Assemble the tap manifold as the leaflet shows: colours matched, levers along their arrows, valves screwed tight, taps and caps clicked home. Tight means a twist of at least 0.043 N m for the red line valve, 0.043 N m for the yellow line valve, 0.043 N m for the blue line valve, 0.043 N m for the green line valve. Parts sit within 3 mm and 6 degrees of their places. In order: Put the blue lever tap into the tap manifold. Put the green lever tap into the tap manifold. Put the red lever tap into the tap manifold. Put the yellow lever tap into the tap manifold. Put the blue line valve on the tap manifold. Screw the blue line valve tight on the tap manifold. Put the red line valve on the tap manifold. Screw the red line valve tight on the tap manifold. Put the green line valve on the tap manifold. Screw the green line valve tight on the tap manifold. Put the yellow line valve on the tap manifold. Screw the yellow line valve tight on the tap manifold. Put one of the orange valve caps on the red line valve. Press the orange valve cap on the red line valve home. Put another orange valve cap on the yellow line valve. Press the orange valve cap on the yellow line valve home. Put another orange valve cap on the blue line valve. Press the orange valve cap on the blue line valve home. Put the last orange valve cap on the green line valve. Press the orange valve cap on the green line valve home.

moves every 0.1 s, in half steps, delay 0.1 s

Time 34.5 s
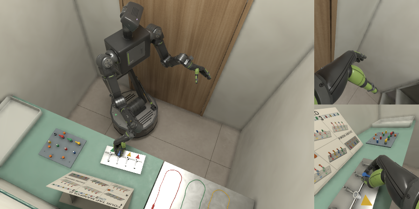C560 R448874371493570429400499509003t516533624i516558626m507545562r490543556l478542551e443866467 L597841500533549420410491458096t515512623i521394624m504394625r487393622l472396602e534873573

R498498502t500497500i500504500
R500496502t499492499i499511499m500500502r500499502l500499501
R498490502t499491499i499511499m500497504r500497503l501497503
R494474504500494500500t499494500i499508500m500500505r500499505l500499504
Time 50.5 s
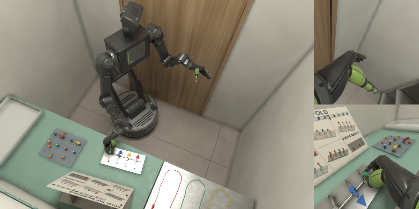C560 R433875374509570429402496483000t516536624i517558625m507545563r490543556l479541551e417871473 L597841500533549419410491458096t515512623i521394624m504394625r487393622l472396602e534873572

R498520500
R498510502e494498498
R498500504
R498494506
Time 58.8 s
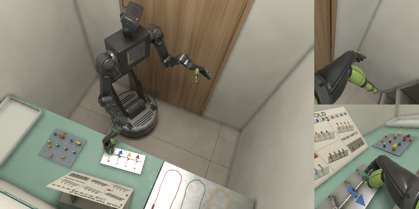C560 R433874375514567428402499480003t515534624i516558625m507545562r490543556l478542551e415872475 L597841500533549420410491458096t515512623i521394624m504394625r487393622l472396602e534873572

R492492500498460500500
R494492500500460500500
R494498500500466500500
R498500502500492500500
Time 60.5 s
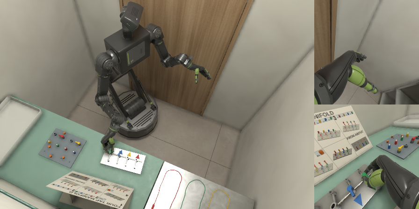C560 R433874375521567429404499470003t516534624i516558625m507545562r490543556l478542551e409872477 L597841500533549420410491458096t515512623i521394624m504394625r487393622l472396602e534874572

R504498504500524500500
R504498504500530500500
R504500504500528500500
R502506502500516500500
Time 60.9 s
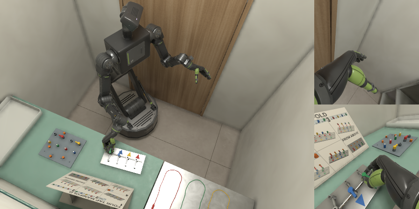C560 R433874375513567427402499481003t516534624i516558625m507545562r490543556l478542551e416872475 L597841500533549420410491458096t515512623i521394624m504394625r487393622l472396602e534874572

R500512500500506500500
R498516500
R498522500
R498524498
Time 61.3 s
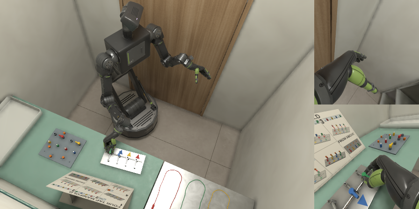C560 R433874375505566425400499492002t517534624i516558625m507545562r490543556l478542551e419872474 L597841500533549419410491458096t515512623i521394624m504394625r487393622l472396602e534874572

hold
R498512498
R498504500t501533484i506469483r500501499
R498496502
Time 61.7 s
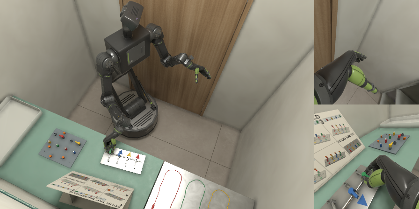C560 R433875376505566425400499492002t517534624i516558625m507545562r490543556l478542551e420872474 L597841501533549419410491458096t515512623i521394624m504394625r487393622l472396602e534874572

R498492502e494496496
R498490502
R498490504
hold
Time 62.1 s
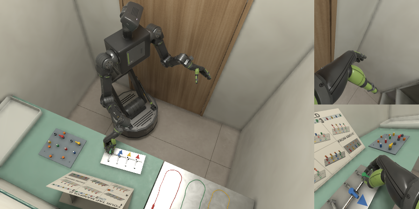C560 R433874376505567426400499492003t516534624i516558625m507545562r490543556l478542551e419872473 L597841500533549420410491458096t515512623i521394624m504394625r487393622l472396602e534873572

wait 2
R500494504t501518494i503483493
R500498502t501500500i500499500
Rt500498500i500502500
R500496502t500497500i499504500
R500496502t500491499i499510499m500500502r500499502l500499501
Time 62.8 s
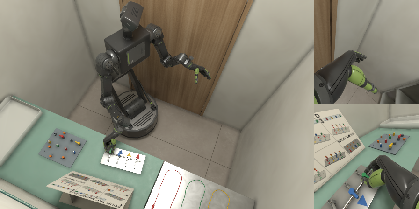C560 R433874376505567426400499492005t515532625i516559625m507545562r490543556l478542551e419872473 L597841500533549420410491458096t515512623i521394624m504394625r487393622l472396602e534873573

R498492502t500491500i499511500m500497504r500496504l500499503
R494476506500494500500t500494500i499507500m500500506r500499505
R482458509500488500500t500499500m500500506r500499503l501499505
R451460516500480500500m500500506r500501505
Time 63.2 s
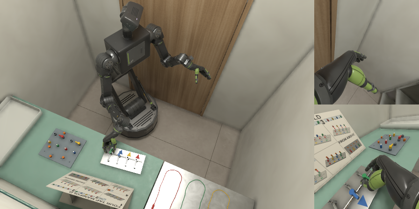C560 R433872376507567426400499490019t515523624i515570625m507543566r490541559l478541553e418872473 L597841500533549420410491458096t515512623i521394624m504394625r487393622l472396602e534873573

R423468524500470500500m500500502l500500503e403498535
R407478529500462500500m500500502l500500502
R405484529500462502500m500500502r500500502
R407488529500462502500
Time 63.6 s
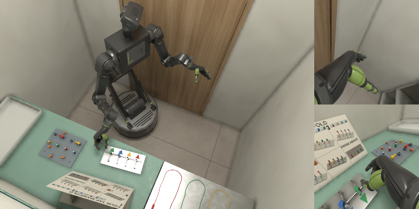C560 R421865379519567428404499474018t515523624i515570625m507544571r490541564l478540557e400871480 L597841500533549420410491458096t515512623i521394624m504394625r487393622l472396602e534873573

R409492529502462500500m500500502r500499501l501500501
R407496531502462500500r500499501e398454577
R409498529500462500500l500499501e404444575
R409500529500462500500l500499501e414436569
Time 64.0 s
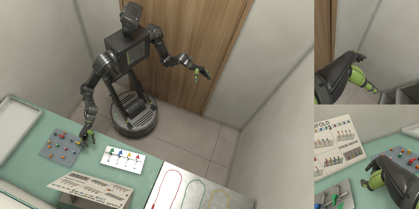C560 R401864385538568437415500447018t515524624i515570625m507543573r490541565l479540559e378864496 L597841500533549420410491458096t515512623i521394624m504394625r487393622l472396602e534873573

R409502529500462500500e420426564
R409502529500462500500
R409504527500464500500e445426536
R409504527500464500500e480468513
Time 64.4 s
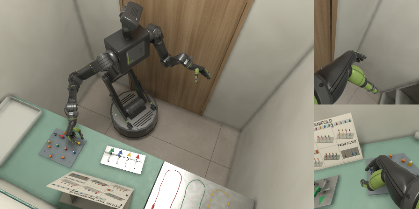C560 R381865392554568451433500426018t515524624i515570625m507543574r490540566l479539560e360848509 L597840500533549419410492458096t515512623i521394624m504394625r487393622l472396602e534874572

R413506527500464500500e500502492
R415510527500464500500e501504474
R415512525500462500500
R415514525500462500500
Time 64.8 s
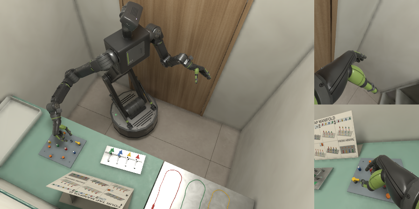C560 R359867398566568469457500410018t515524624i515570625m507543574r490540566l479539560e357844508 L597841500533549420410491458096t515512623i521394624m504394625r487393622l472396602e534874572

R421520526500464500500
R441524520500470502500
R464524513500478502500
R484516507500488502500
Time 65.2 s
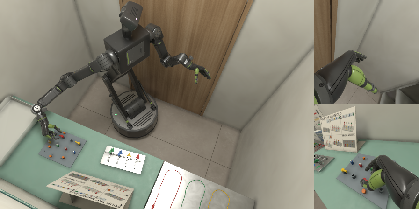C560 R343871404572568486481500402018t515524624i515570625m507543574r490540566l479539560e355839495 L596840500533549420410492458096t515512623i521394624m504394625r487393622l472396602e534873573

R496506506500494502500
R500500504
hold
hold
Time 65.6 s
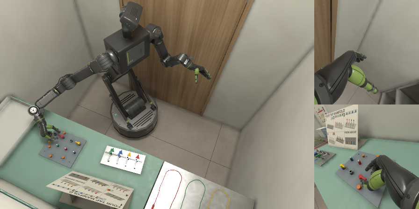C560 R340873405573568491488500401018t515524624i515570625m507543574r490540566l479539560e355837491 L597840500533549420410492458096t515512623i521394624m504394625r487393622l472396602e534873573

hold
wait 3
R504498500
hold
hold
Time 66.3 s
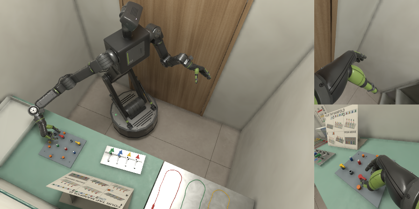C560 R340873405572568491487500401018t515524624i515570625m507543574r490540566l479539560e355837491 L597840500533549420410492458096t515512623i521394624m504394625r487393622l472396602e534873573

hold
R514508500
R526518499500500498500t500509498i501491498m500500499r500500499l500500499
R528520499t500504500i500496500m500500501r499500500l501500500
R522514499t501509499i501492499m499500500r500500499l500500499
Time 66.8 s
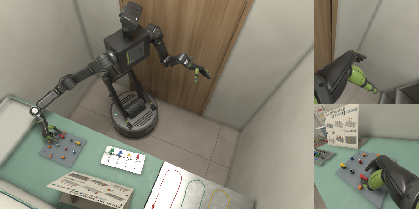C560 R343876405573568491487500401016t515525624i515568625m507543573r490540566l479539560e356839492 L596840500533549420410492458096t515512623i521394624m504394625r487393622l472396602e534873573

R512508500t502519494i503483494m500500498r500500497l500501498
R506504502t500502500i500497500m500501500r501500500l500501500
Rt499493502i499506502m500500501r500500501l500500501
Rt499492502i498508502r500500502
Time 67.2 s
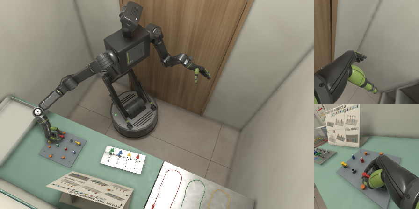C560 R346878405573568491487500401003t516534623i517560623m506543572r490540564l478540558e357842493 L597840500533549420410492458096t515512623i521394624m504394625r487393622l472396602e534873573

hold
Rt500498500i500501500
Rt500501500i500499500
Rt500501500
Rt500505500i500496500
R504496500t500505500i500495500
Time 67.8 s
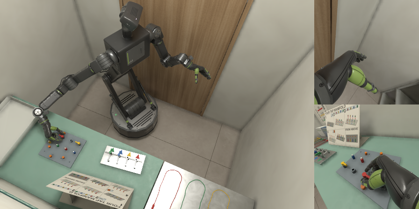C560 R346878405573568491487500401013t515527624i515566625m506543574r490540566l478539560e357842493 L597840500533549420410492458096t515512623i521394624m504394625r487393622l472396602e534873573

Rt500505500i500495500
Rt500504500i500495500
Rt500504500i501495500
R502498500t500499500
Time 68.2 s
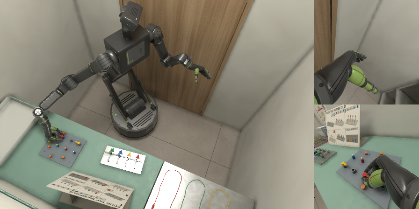C560 R346878405573568491488500401005t515532625i515561626m506543574r490540566l478539560e357842493 L597840500533549420410492458096t515512623i521394624m504394625r487393622l472396602e534873573

Rt500506498i501494498
Rt501513496i501489496m500500497r500500497l501500497
R502496502t502518494i502486494
R502486502m500500497r500500497
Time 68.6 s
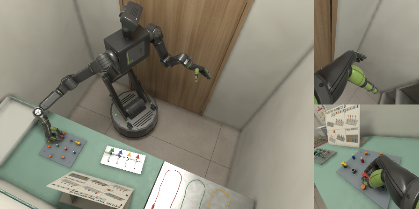C560 R346878404573568491488500401004t515532624i516559625m506543573r490540565l478539559e357842493 L596840500533549420410492458096t515512623i521394624m504394625r487393622l472396602e534873573

R502474502i503485495m500500497r500500497l501501497
R502466500m500500497
R502464502m500500497r500500497
R502472502m500500497r500500497l500500498
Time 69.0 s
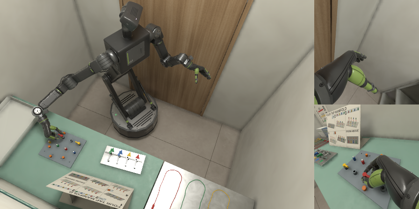C560 R346875404573568491487500401003t515534624i516559625m506544570r490540561l479540555e356841494 L596840500533549420410492458096t515512623i521394624m504394625r487393622l472396602e534873573

hold
R502496500m500500497r500501498l500500498
Rt501511497i500489496m500500497r500501498l500501498
Rt501507499i499493498
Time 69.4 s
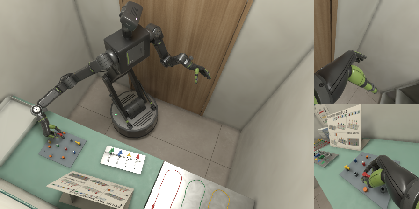C560 R346871405573568491487500401003t515534624i517559626m506544566r490540558l479540553e355840494 L597840500533549420410492458096t515512623i521394624m504394625r487393622l472396602e534873573

Ri500493498m500501499r499501499
Rt502508498r499502500
hold
R504494500500502500500
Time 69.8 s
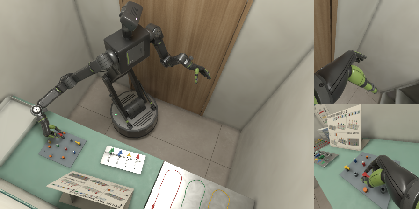C560 R346871404573568491488500401004t515533625i516560626m506544564r490542557l479541551e355840494 L597840500533549420410492458096t515512623i521394624m504394625r487393622l472396602e534873573

R518482497500508500500i501492497
R536472491500514502500i501491497
R565468484500522502500t500509497r500500499l500501500e502512550
R589472477500528500500m500500499
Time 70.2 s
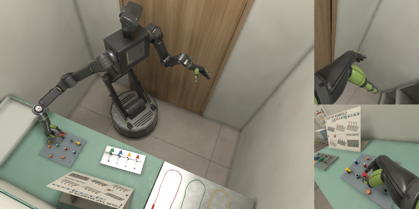C560 R349868403572568487482500402004t516533625i516559625m506545564r490543557l479541551e356841498 L596840500533549420410492458096t515512623i521394624m504394625r487393622l472396602e534873573

R603478473500530500500t500510497r500501499
R605482471500532500500t501511497i502490497
R607484469498532500500t501512496i502488496
R607486469498530498500t501513496i502487496
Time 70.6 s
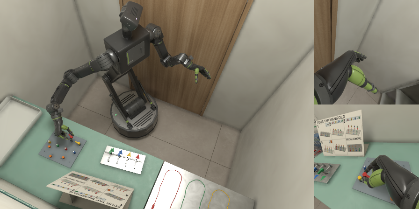C560 R370864397567569472461500408004t516533624i516559626m507545563r490543556l478542551e356843507 L597841500533549420410492458096t515512623i521394624m504394625r487393622l472396602e534873573

R607488471498530498500t501514496i502486495e527538473
R605490469498532500500t501515495i502485494
R603490469498534500500t501516495i503484494
R605492467500534500500
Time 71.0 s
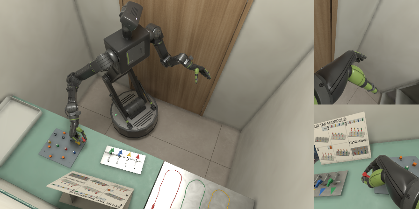C560 R392862390559568457442499418003t516534624i516559625m507545563r490543556l478542551e361850503 L596840500533549420410492458096t515512623i521394624m504394625r487393622l472396602e534873573

R603494467500534500500
R603494469498532500500
R603496469498532500500e585534415
R605496469500532500500e595524411
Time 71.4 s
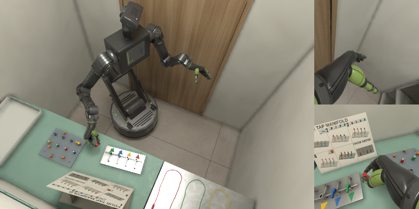C560 R415861382547568444424499435003t516534624i516559625m507545563r490543556l478542551e378862487 L597841500533549420410492458096t515512623i521394624m504394625r487393622l472396602e534873572

R605498469500532500500e609518415
R605500471500530500500e618512428
R607500471500530500500e626504436
R609500469500530500500e632494442
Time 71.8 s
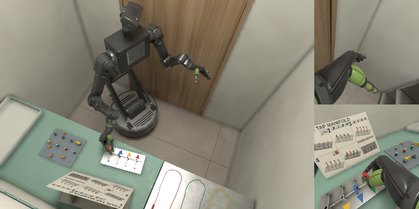C560 R437862375533568435411499454003t515534624i516559625m507545563r490543556l478542551e401866469 L597841500533549420410492458096t515512623i521394624m504394625r487393622l472396602e534873572

R609504469498530500500e634482450
R607508469498532500500e633470458
R599510471500530500500
R591512475500526500500
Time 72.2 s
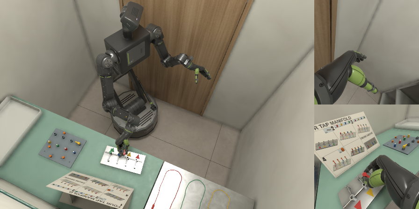C560 R460863368516568428403498476003t515534624i516559625m507545563r490543556l478542551e429863459 L597841500533549420410491458096t515512623i521394624m504394625r487393622l472396602e534873572

R571516482500520500500
R546518489500514500500
R522514495500508500500
hold
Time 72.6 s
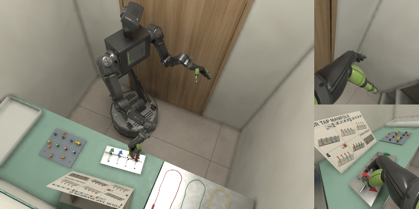C560 R476867363504568426400497492003t515534624i516559625m507545563r490543556l478542551e449854455 L597841500533549420410491458096t515512623i521394624m504394625r487393622l472396602e534873573

R498500500
Rt503516495
hold
hold
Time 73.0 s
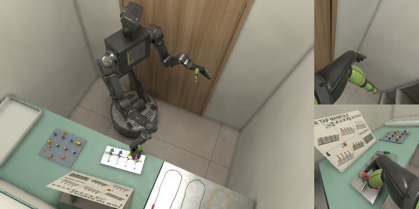C560 R476868363503568426400497494003t515534624i516559625m507545563r490543556l478542551e450853454 L597841500533549420410491458096t515512623i521394624m504394625r487393622l472396602e534873573

hold
hold
R496498504
R494498504
hold
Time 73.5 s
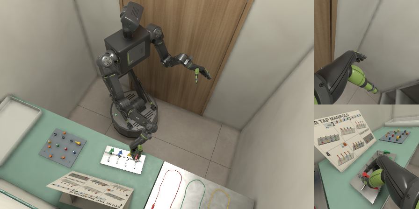C560 R476868363503568427400497493003t516534624i516559625m507545563r490543556l478542551e450853454 L597841500533549420410491458096t515512623i521394624m504394625r487393622l472396602e534873573

hold
hold
R498500504500496500500
R496504504500494500500
R496508504500494500500
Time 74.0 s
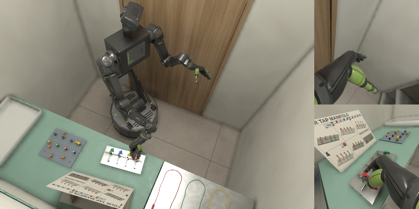C560 R476868363504568427400497492003t516534624i516559625m507545563r490543556l478542551e449854455 L597841500533549420410491458096t515512623i521394624m504394625r487393622l472396602e534873573

R498510502
R498512502
R500512502
R500508502
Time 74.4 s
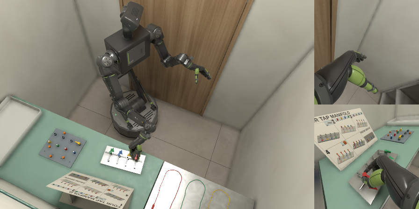C560 R476870363506568427401497490003t516534624i516559625m507545563r490543556l478542551e448856456 L597841500533549420410491458096t515512623i521394624m504394625r487393622l472396602e534873573

hold
hold
hold
hold
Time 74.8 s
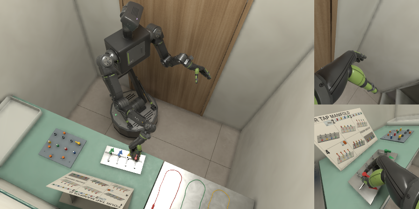C560 R476871363506567426401497490003t517534624i517559625m507545563r490543556l478542551e448856456 L597841500533549420410491458096t515512623i521394624m504394625r487393622l472396602e534873573

R498498502
R498490502
R498488502
hold
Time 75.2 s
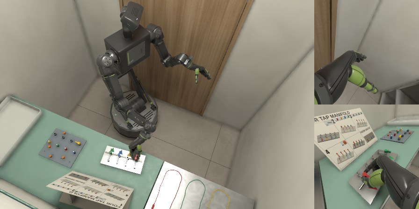C560 R476870363506568427401497490003t517534624i516559625m507545563r490543556l478542551e448856456 L597841500533549420410491458096t515512623i521394624m504394625r487393622l472396602e534873573

R498494502
hold
hold
R500496502
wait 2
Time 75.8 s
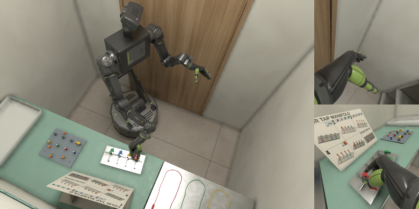C560 R476869363506568427401497490003t517534624i516559625m507545563r490543556l478542551e448855456 L597841500533549420410491458096t515512623i521394624m504394625r487393622l472396602e534873573

R500498502500500502500
R502500500502498502500
R502500500
R500502502t500516495
R500506502
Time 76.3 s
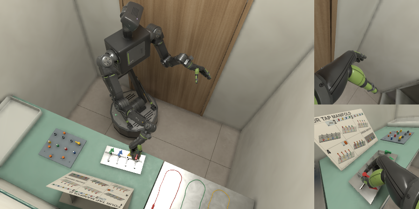C560 R476869363506569427401496489003t517534624i516559625m507545563r490543556l478542551e448855455 L597841500533549420410491458096t515512623i521394624m504394625r487393622l472396602e534873573

R498510502
R498506502
R498504502
hold
